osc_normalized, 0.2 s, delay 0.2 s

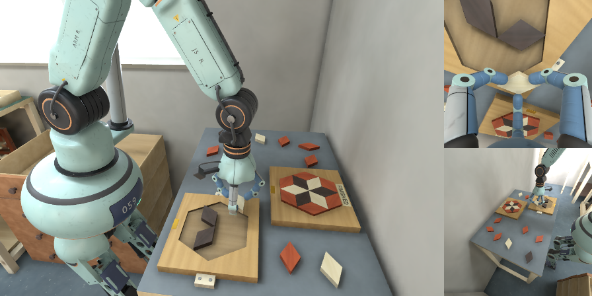R 393 8 52, -1 1 -100, -14 99 1, 40, tips 0 -27 132, 24 13 132, -25 14 133. Base. Camera 522 -455 509, -28 80 -53, 95 32 -2

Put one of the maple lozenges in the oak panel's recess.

[-0.013, -0.207, -0.019, 0.012, -0.001, 0.026, 0.66, 0.000, 0.000, 0.000, 0.000, 0.000, 0.000, 0.000, 0.000, 0.000, 0.000, 0.000, 0.000]
